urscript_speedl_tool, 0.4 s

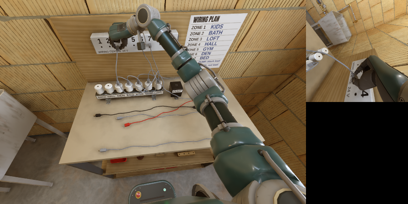R -175 289 568, -30 83 47, -95 -26 -14, 2, tips 16 34 124, 16 59 126, 7 44 64, -10 43 57, -22 42 52. Base. Head -9 52. Camera 584, 0 79 61, 100 0 0

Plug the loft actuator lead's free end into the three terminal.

speedl(in_tool([-0.017, -0.002, 0.018, 0.00, 0.00, 0.00]), a=5)
rq_move(255)
set_thumb([0.000, 0.000, 0.000])
set_index([0.000, 0.000, 0.000])
set_middle([0.000, 0.000, 0.000])
set_ring([0.000, 0.000, 0.000])
set_little([0.000, 0.000, 0.000])
set_base([0.000, 0.000, 0.000])
set_head([0.00, 0.00])
